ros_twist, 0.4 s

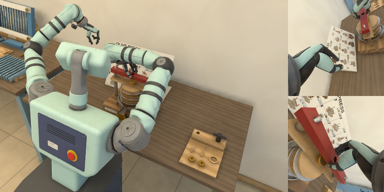R 511 5 1038, 1 -43 -90, 100 -2 1, 27, tips 12 19 104, 20 58 105, 5 58 106. L 579 303 1118, -1 0 -100, -65 76 1, 6, tips 13 -26 104, 13 -53 105, 6 -36 62. Base. Camera -395 -504 1720, 71 34 -62, 46 -88 5

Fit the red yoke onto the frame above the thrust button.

right_twist: {linear: {x: 0.000, y: -0.002, z: -0.002}, angular: {x: 0.00, y: 0.00, z: 0.00}}
right_gripper: {position: 0.036}
right_thumb: {thumb_x: -0.001, thumb_y: -0.032, thumb_z: 0.004}
right_index: {index_x: 0.000, index_y: 0.023, index_z: 0.003}
right_middle: {middle_x: 0.000, middle_y: 0.024, middle_z: 0.004}
left_twist: {linear: {x: 0.000, y: 0.000, z: 0.000}, angular: {x: 0.00, y: 0.00, z: 0.00}}
left_gripper: {position: 0.007}
left_thumb: {thumb_x: 0.000, thumb_y: 0.000, thumb_z: 0.000}
left_index: {index_x: 0.000, index_y: 0.000, index_z: 0.000}
left_middle: {middle_x: 0.000, middle_y: 0.000, middle_z: 0.000}
cmd_vel: {linear: {x: 0.000, y: 0.000}, angular: {z: 0.000}}
